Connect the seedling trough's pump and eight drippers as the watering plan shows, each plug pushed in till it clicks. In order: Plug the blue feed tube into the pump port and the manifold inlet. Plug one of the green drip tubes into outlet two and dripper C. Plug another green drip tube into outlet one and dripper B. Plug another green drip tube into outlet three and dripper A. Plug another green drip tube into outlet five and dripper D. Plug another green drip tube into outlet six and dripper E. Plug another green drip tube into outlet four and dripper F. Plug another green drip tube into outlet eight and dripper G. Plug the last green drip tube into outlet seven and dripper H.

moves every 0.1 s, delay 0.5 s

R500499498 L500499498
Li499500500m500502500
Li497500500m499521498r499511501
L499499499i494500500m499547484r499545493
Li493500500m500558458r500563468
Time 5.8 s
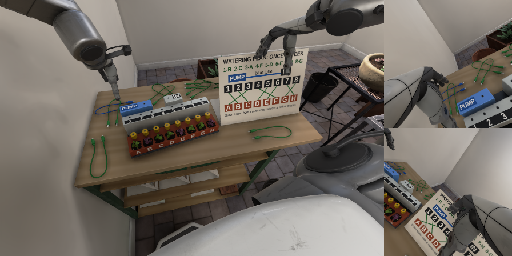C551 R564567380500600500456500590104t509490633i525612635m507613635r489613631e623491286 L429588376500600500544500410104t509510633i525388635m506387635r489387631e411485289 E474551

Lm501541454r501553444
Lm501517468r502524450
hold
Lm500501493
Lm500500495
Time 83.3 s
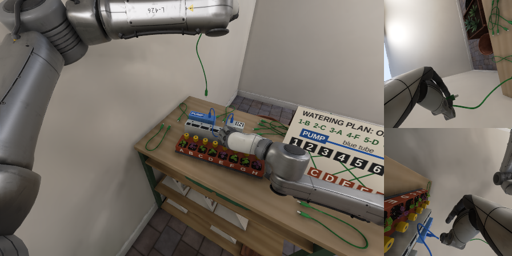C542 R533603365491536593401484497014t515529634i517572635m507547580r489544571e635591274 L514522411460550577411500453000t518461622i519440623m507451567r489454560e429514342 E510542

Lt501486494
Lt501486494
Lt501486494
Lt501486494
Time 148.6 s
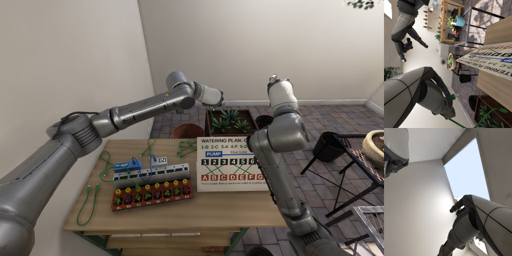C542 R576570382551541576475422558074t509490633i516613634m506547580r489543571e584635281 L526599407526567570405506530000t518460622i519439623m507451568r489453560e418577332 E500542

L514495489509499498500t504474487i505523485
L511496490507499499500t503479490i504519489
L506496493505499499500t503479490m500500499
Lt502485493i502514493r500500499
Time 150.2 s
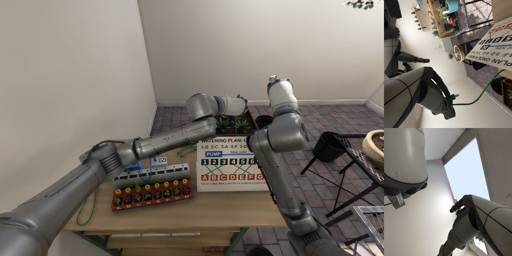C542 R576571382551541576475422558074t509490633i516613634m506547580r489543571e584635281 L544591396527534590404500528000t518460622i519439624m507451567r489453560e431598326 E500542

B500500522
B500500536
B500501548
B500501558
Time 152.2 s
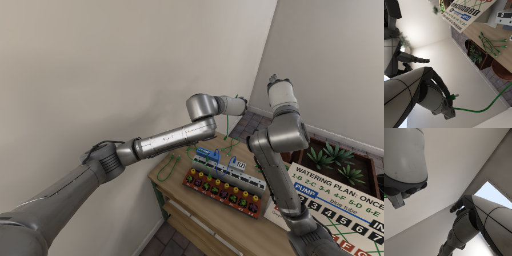C542 R576570382551541576475422558074t509490633i516613634m506547580r489543571e584635281 L544591396527534590404500528000t518460622i519439624m507451567r489453560e431598325 E500542

hold
hold
hold
hold
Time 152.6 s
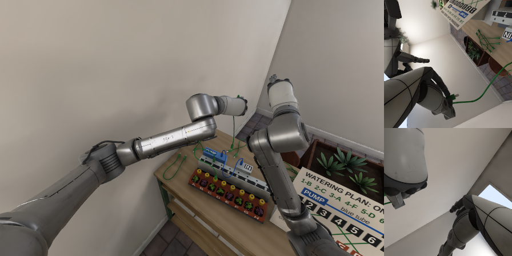C542 R576570382551541576475422558074t509490633i516613634m506547580r489543571e584635281 L544591396527534590404500528000t518460622i519439624m507451567r489453560e431598325 E500542

hold
hold
hold
hold
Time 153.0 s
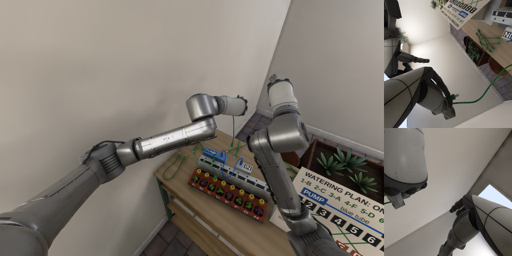C542 R576571382551541576475422558074t509490633i516613634m506547580r489543571e584635281 L544591396527534590404500528000t518460622i519439624m507451567r489453560e431598325 E500542

hold
hold
hold
hold
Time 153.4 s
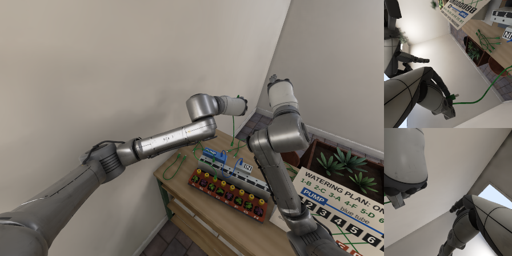C542 R576571382551541576475422558074t509490633i516613634m506547580r489543571e584635281 L544591396527534590404500528000t518460622i519439624m507451567r489453560e431598325 E500542

hold
hold
Lt501487494m500500501
hold
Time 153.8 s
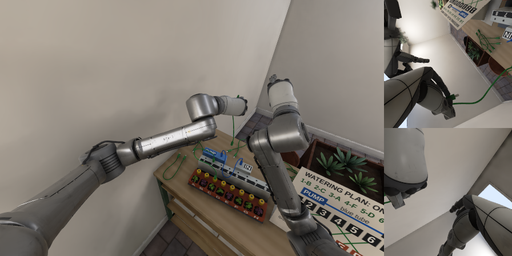C542 R576571382551541576475422558074t509490633i516613634m506547580r489543571e584635281 L544591396527534590404500528000t518460622i519439624m507451567r489453560e431598325 E500542

hold
hold
hold
hold
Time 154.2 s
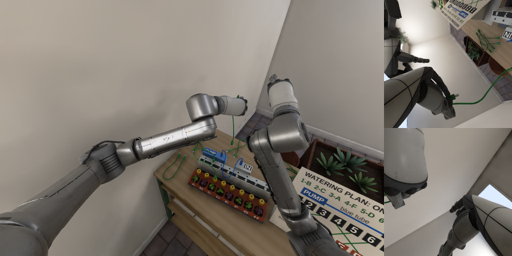C542 R576571382551541576475422558074t509490633i516613634m506547580r489543571e584635281 L544591396527534590404500528000t518460622i519439624m507451567r489453560e431598325 E500542

hold
hold
hold
hold
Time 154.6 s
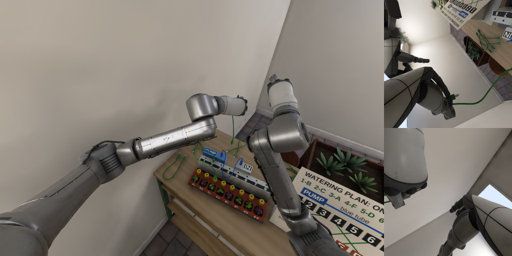C542 R576571382551541576475422558074t509490633i516613634m506547580r489543571e584635281 L544591396527534590404500528000t518461622i519439624m507451568r489453560e431598325 E500542

Lt501487495
Lt501487495
Lt501487495
Lt501487495
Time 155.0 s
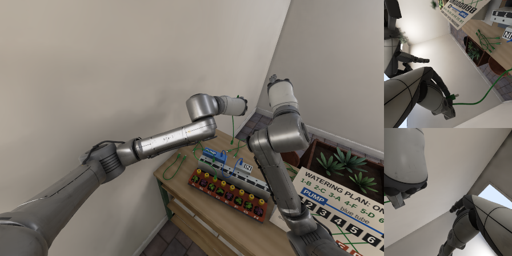C542 R576571382551541576475422558074t509490633i516613634m506547580r489543571e584635281 L544591396527534590404500528000t518461622i519439624m507451568r489453560e431598325 E500542

Lt501487495
Lt501487495
Lt501487494
R498502497499499499500t500502501i500492502 Lt501487494
R498511493496497496500t501506501i500488502 Lt501487495
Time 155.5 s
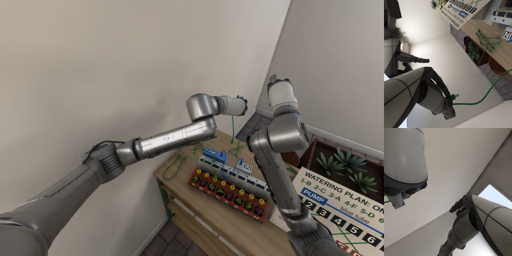C542 R576571382551541576475422558074t509490633i516613634m506547580r489543571e584635281 L544591396527534590404500528000t518461622i519439624m507451568r489453560e431598325 E500542

R497522489494495494500t501508501i500486501 Lt501487495
R496534487492493491500t502509500i500489500 Lt501487495
R494543488491491489500t502509500i500490500 Lt501487495
R493548491490490488500t502510500i500490500 Lt501487495
R491550494490490487500t502510500i500489500 Lt501487495
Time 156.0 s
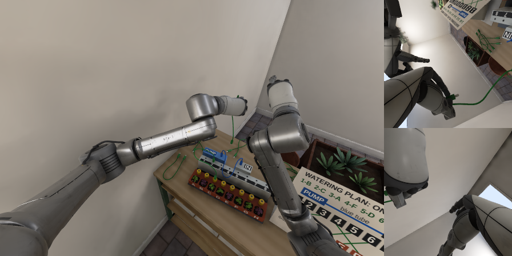C542 R575572382550541576474423559070t509492634i516608635m506547580r489543571e584635281 L544591396527534590404500528000t518461622i519439624m507451568r489453560e431598325 E500542

R489550496490489487500t502510500i500489500e527494476 Lt501487494
R487549498490489487500t502510500i500489500e527491483 Lt501487494
R486548500489489488500t502509500i500495500 Lt501487495
R485547501489488488500t502508500i500494500 Lt501487495
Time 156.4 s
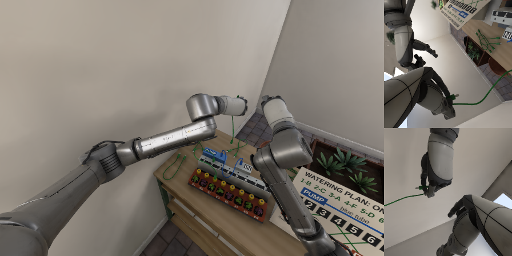C542 R574587378548543576458435563050t511504634i516592636m506547580r489543571e592637269 L544591396527534590404500528000t518461622i519439624m507451568r489453560e431598326 E500542

R482546503489487489500t501508500 Lt501487495
R480545504490487489500t500502500 Lt501487495
R478544506490486490500t501512497i502484496m500500498r500500499 Lt501487495
R476543508489486491500t500501500i499499500m501500500r500500501 Lt501487495
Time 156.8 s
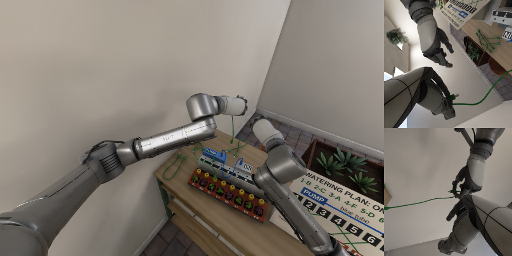C542 R569608377546545577438454564031t513516634i517579636m506547580r489543571e602635258 L544591396527534590404500528000t518461622i519439624m507451568r489453560e431598326 E500542

R474541510489486492500t500502500i499502500 Lt501487494
R474537513490486494500t500508499i500495499m500500499r500500499 Lt501487494
R478531515491487496500t500501500i500502500m499500500r500500499 Lt501487495
R483523517493489498500t500499501 Lt501487495
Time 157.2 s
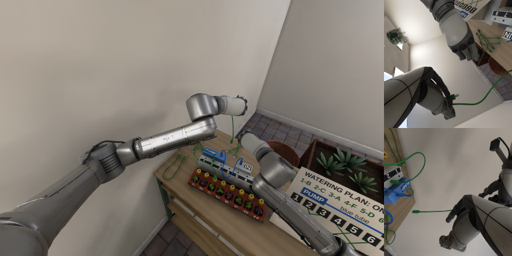C542 R562627378540549577422475557021t514523634i517574636m506547580r489543571e610631258 L543591396526534590404500528000t518461622i519439624m507451568r489453560e431598326 E500542

R491514519495493499500i499507501m500500501r500500501 Lt501487495
R497507516497496500500 Lt501487495
R499502509 Lt501487495
Lt501487495
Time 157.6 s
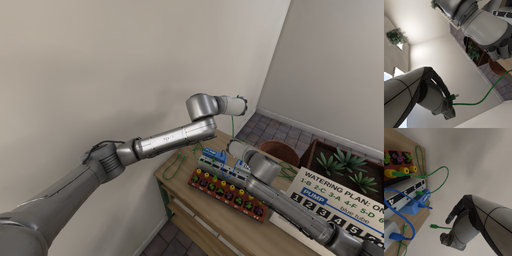C542 R552645383531556577410491543010t516531633i517567634m507547579r489543571e613626267 L543591396526534590404500528000t518461622i519439624m507451568r489453560e431598326 E500542

R499497499500499500500 Lt501487495
Lt501487494
Lt501487494
Lt501487495
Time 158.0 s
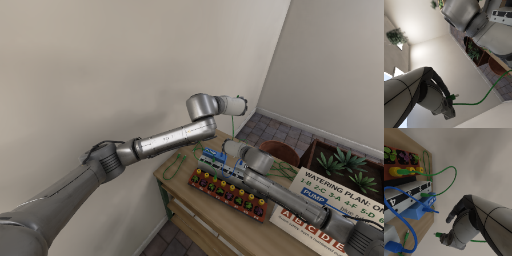C542 R549651390526560576407495535016t515528634i516573635m507547580r489543571e614621276 L544591396526534590404500528000t518461622i519439624m507451568r489453560e431598325 E500542

R498499499 Lt501487495
R495503501496500499500 Lt501487495
R491507504492500497500 Lt501487495
R489510510491500497500 Lt501487495
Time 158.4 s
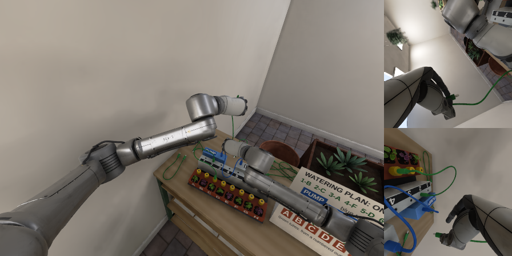C542 R549651390525560576406495534017t515528634i516574635m507547580r489543571e615620278 L544591396527534590404500528000t518461622i519439624m507451568r489453560e431598326 E500542

R488512514492501498500 Lt501487495
R490511514494501499500 Lt501487495
R492509511496500499500 Lt501487495
R496504506 Lt501487494
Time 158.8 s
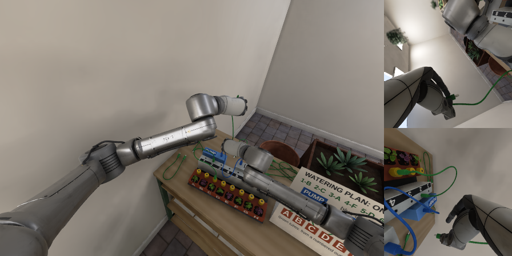C542 R548652391525562574406497534017t515528634i516574635m507547580r489543571e615619279 L543591396526534590404500528000t518461622i519439624m507451568r489453560e431598326 E500542

Lt501487494
Lt501487495
Lt501487495
Lt501487495
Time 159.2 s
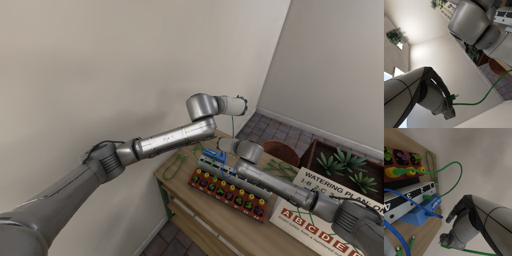C542 R544658396528569567407504535017t515528634i516574635m507547580r489543571e611616288 L544591396526534590404500528000t518461622i519439624m507451568r489453560e431598325 E500542

R502494497 Lt501487495
R506487494501500501500 Lt501487495
R509483491502500501500 Lt501487495
R510482490503500501500 Lt501487495
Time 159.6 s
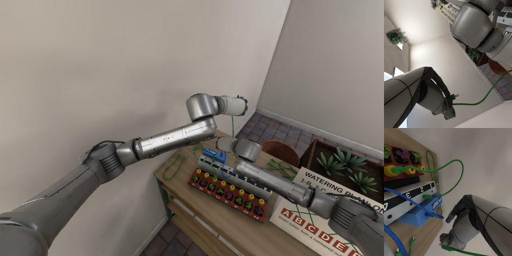C542 R543659397528569566406504535017t515528634i516574635m507547580r489543571e609616291 L544591396527534590404500528000t518461622i519439624m507451568r489453560e431598325 E500542

R509483491503500501500 Lt501487495
R508484493502500501500 Lt501487494
R504490496501500501500 Lt501487494
R501495498 Lt501487495
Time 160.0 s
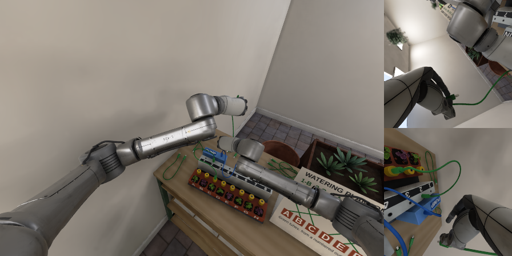C542 R545655396527569567406503535017t515528634i516574635m507547580r489543571e611615290 L544591396527534590404500528000t518461622i519439624m507451568r489453560e431598325 E500542

Lt501487495
Lt501487495
R499499499 Lt501487495
R500505501502500500500 Lt501487495
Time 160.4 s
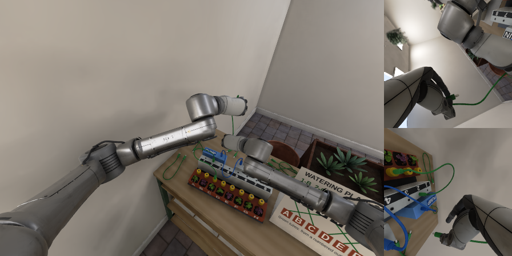C542 R549649393526567569406500535017t515528634i516574635m507547580r489543571e616613286 L543591396527534590404500528000t518461622i519439624m507451568r489453560e431598326 E500542

R501513504503500499500 Lt501487495
R502517508505500499500 Lt501487495
R503516511507500499500 Lt501487495
R504513513508500500500 Lt501487495
R505507514509499500500 Lt501487494
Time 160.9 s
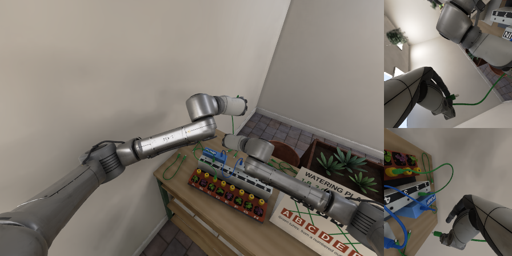C542 R549649393526567569406500535017t515528634i516574635m507547580r489543571e617612286 L543591396527534590404500528000t518461622i519439624m507451568r489453560e431598325 E500542

R505501513508500499500 Lt500487494
R504499509505500499500 Lt500487495
R501498504 Lt500487495
Lt500487495
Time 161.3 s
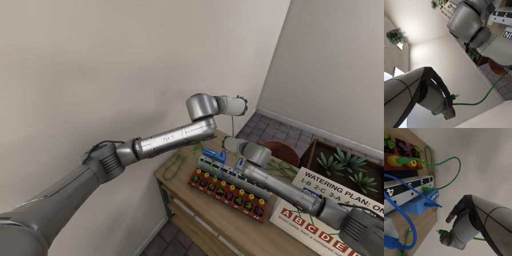C542 R550656397527562574406498535017t515528634i516574635m507547580r489543571e613618283 L543591396527534590404500528000t518461622i519439624m507451568r489453560e431598325 E500542

R499499499501500500500 Lt500487495
Lt500487495
Lt500487495
Lt500487495
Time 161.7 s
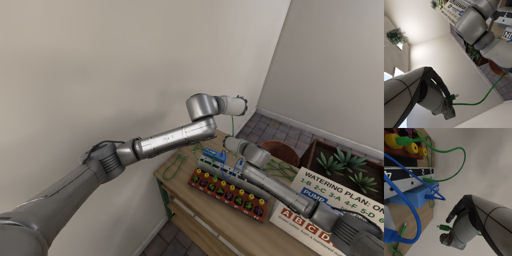C542 R553656403526555579406496534017t515528634i516574635m507547580r489543571e609622282 L544591396527534590404500528000t518461622i519439624m507451568r489453560e431598325 E500542

Lt500487494
Rt501504500i500498500 Lt500487494
R498498499t501506500i500496500 Lt500487495
Rt501506500 Lt500487495
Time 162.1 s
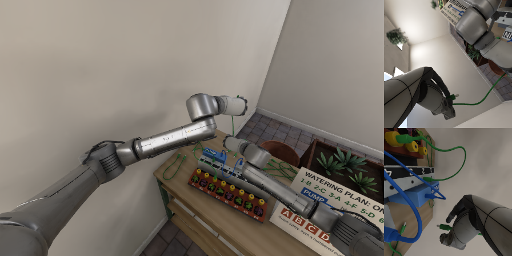C542 R553657403526554580406495534017t515528634i516574635m507547580r489543571e609622282 L544591396527534590404500528000t518461622i519439624m507451568r489453560e431598325 E500542

Rt501505500i500496500 Lt500487495
R499498499t501505500i500496500 Lt500487495
Rt501504500i500496500 Lt500487495
Rt501504500i500496500 Lt500487495
Rt501504500i501495500 Lt500487495
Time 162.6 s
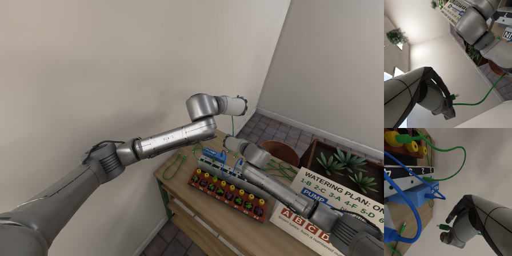C542 R552656403526554580406495534011t515532634i517571635m507547580r489543571e608622282 L544591396527534590404500528000t518461622i519439624m507451568r489453560e431598325 E500542

Rt501504500 Lt500487494
Rt500505498i500495498 Lt500487494
Rt502521491i503479491m500500498r500501497 Lt500487495
Rt505536482i507466482m500500496r500500497 Lt500487495
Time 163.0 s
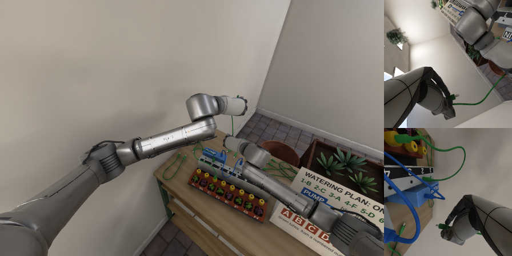C542 R552656403526554580406495534003t516538634i517567635m507547580r489543571e608622282 L544591396527534590404500528000t518461622i519439624m507451568r489453560e431598325 E500542

Rt505541477i508461477r500500497 Lt500487495
Rt504535482i507466482r500500498 Lt500487495
Rt501515495i502485495m500500501r500501500 Lt500487495
Rt500499500i499500500m500500502r500500501 Lt500487495
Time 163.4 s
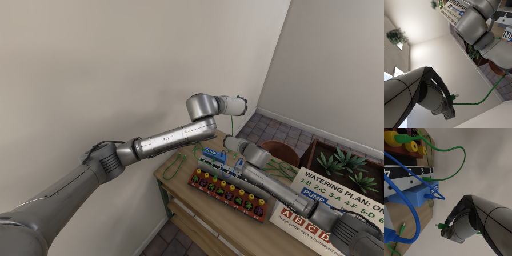C542 R552656403526554580406495534000t517539634i517564635m507547580r489543571e608622282 L544591396527534590404500528000t518461622i519439624m507451568r489453560e431598325 E500542

Rt500499500i500501500r500500502 Lt500487494
Rt500499500 Lt500487494
Rt500499500i500500499 Lt500487495
Rt500498500i500502500 Lt500487495
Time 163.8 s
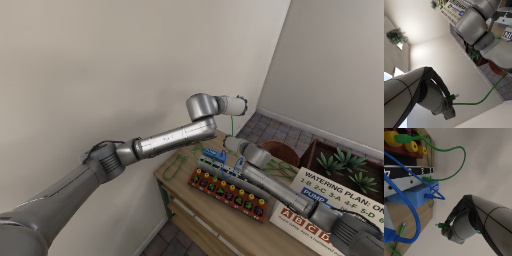C542 R552656403526554580406495534000t517542633i517564635m507547576r489544568e608622282 L544591396527534590404500528000t518461622i519439624m507451568r489453560e431598325 E500542

Rt500496500i500504500 Lt500487495
Lt500487495
Rt499496500m500500501 Lt500487495
Ri499500500r500500501 Lt500487495
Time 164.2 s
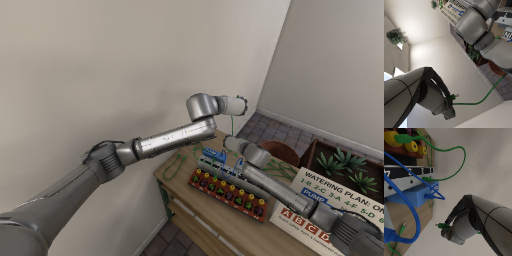C542 R552656403526554580406495534001t517539634i517566635m507547578r489544569e608622282 L544591396527534590404500528000t518461622i519439624m507451568r489453560e431598325 E500542

Rt499497500m500500501 Lt500487494
Rm500500501r500500501 Lt500487494
Lt500487495
Lt500487495
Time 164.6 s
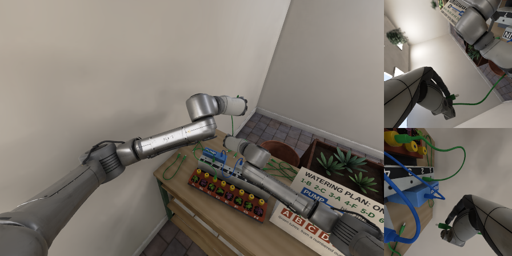C542 R552656403526554580406495534007t516535634i517569635m507547578r489544570e608622282 L544591396527534590404500528000t518461622i519439624m507451568r489453560e431598325 E500542

Rr500500501 Lt500487495
Lt500487495
Lt500487495
Lt500487495
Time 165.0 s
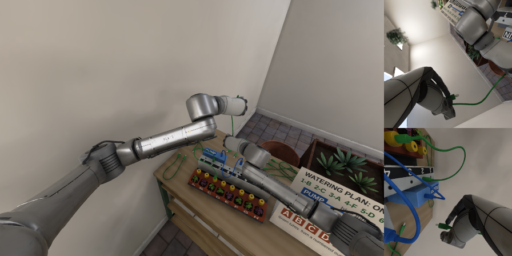C542 R552656403526554580406495534010t516532634i516569635m507547580r489544571e608622282 L544591396527534590404500528000t518461622i519439624m507451568r489453560e431598325 E500542

Lt500487494
Lt500487494
Lt500487495
R498500499t500504500i500497500 Lt500487495
R498501498i501496500 Lt500487495
Rt501504500 Lt500487495
Rt500504500i500496500 Lt500487495
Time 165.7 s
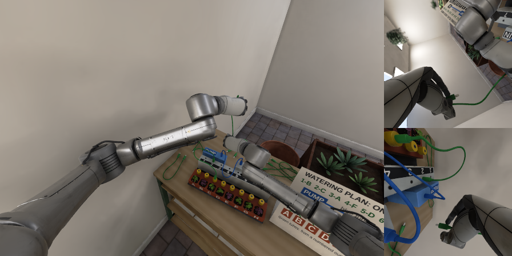C542 R552656403526554580406495534010t516532634i516569635m507547580r489544572e608622282 L544591396527534590404500528000t518461622i519439624m507451568r489453560e431598325 E500542

Ri500496500 Lt500487495
Rt500503500i500496500 Lt500487494
Rt501511496i502489496m500500499r500500499 Lt500487494
Rt503527488i505474488m500500497r500500497 Lt500487495
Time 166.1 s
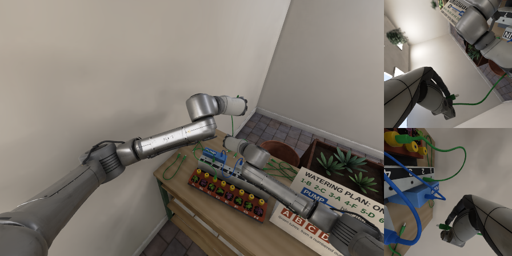C542 R552657403526554580406495534005t516535634i517566635m507547580r489544572e608623282 L544591396527534590404500528000t518461622i519439624m507451568r489453560e431598325 E500542

Rt505540478i508463477m500500496 Lt500487495
Rt505540478i508463477r500500497 Lt500487495
R498499498t505540479i508462477m500500497r500500497 Lt500487495
R491499495502499500500t505539479m500500497r500500497 L503502497500498500500t500487495
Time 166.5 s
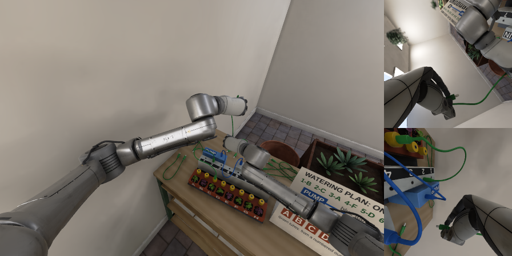C542 R552657403526554580406495534002t516537634i517563636m507547580r489544572e608623282 L544591396527534590404500528000t518461622i519439624m507451568r489453560e431598325 E500542

R481500491504499500500t505539479m500500497r500500497 L508505495500496501500t500487495
R470497483501498500500t505540478m500500497r500501497 L511506494501495502500t500487494
R463492476497497498500t505539478m500500497r500501497 L510503495501495502500t500487494
R459485471492495497500t505539478m500500497r500501497 L505502498501496502500t500487495
